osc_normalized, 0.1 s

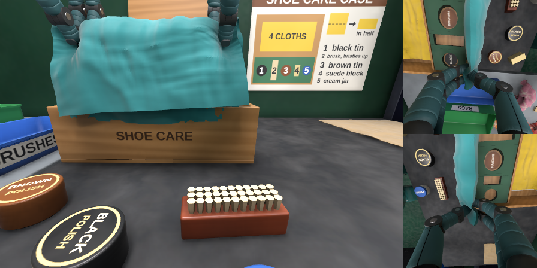R 412 -29 180, 1 0 -100, 100 -1 1, 0, tips 0 -5 140, 12 5 145, -12 7 144. L 417 162 184, 2 0 -100, -100 0 -2, 0, tips 0 3 141, 12 -7 145, -12 -7 145. Base. Head 0 17. Camera 182 0 124, 96 0 -29, 0 -100 0

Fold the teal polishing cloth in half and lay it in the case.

[0.059, 0.000, -0.023, -0.001, -0.010, 0.000, 1.00, 0.000, 0.000, 0.000, 0.000, 0.000, 0.000, 0.000, 0.000, 0.000, 0.055, -0.003, -0.023, 0.000, -0.014, 0.001, 1.00, 0.000, 0.000, 0.000, 0.000, 0.000, 0.000, 0.000, 0.000, 0.000, 0.000, 0.000, 0.000, 0.000, 0.000]
